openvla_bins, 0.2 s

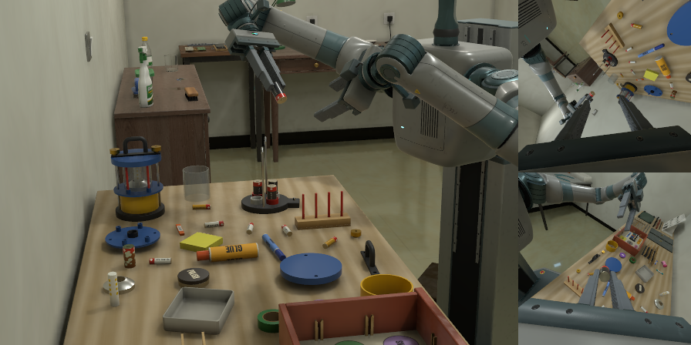R 37 -213 1794, 38 79 -48, -80 3 -60, 25. L 146 -151 1549, -41 20 89, -43 82 -38, 70. Base. Camera 688, -3 -96 -30

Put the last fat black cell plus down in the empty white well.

118 139 157 168 121 148 0 138 151 110 88 145 143 153 128 128 128
